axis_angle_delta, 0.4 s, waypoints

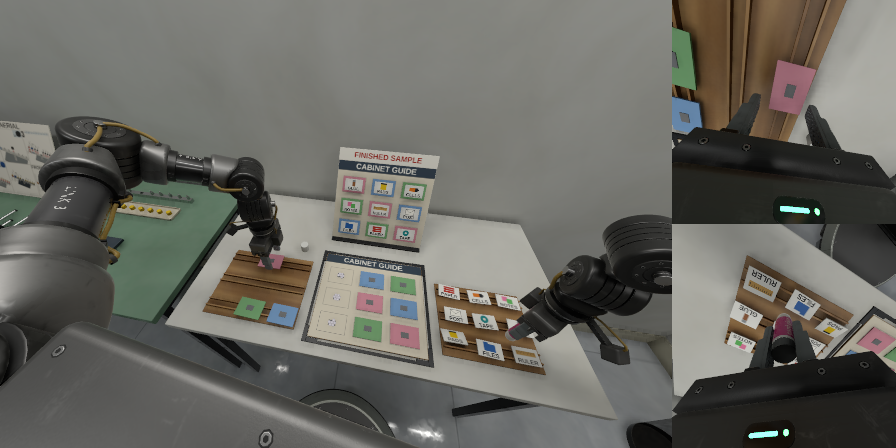R 409 -330 105, 0 0 -100, -71 71 0, 25. L 468 329 46, -3 -1 -100, 99 14 -3, 63. Base. Head 16 47. Camera 127 23 637, 66 19 -73, 28 -96 0

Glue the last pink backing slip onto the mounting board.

right position: 0.0 0.0 0.0; gripper: 0.0
left position: 0.3 1.4 -1.6; rotation: 0.57 -0.81 0.12 0.4
base: 0.0 0.0 0.0
